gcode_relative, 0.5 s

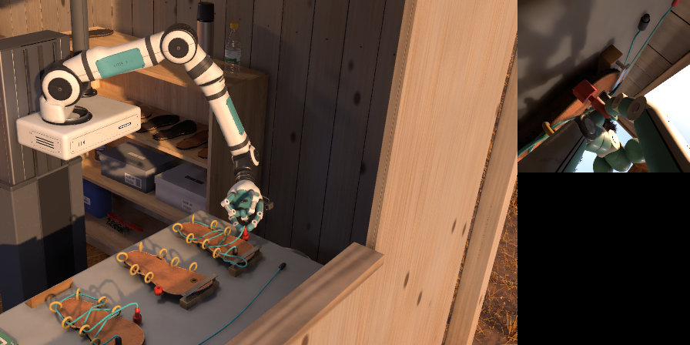R 632 109 64, 49 -75 -44, -1 -51 86, 37, tips 0 25 109, 12 0 147, 16 22 108, -16 22 108, -9 1 147. Base. Camera 1417 -1241 975, -44 79 -43, 86 51 7

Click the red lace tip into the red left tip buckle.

G91 G1 X-0.7 Y-0.4 Z3.2 A0.0 B0.0 C0.0 S36.8
M100 (little) 9.1 -8.2 -5.1
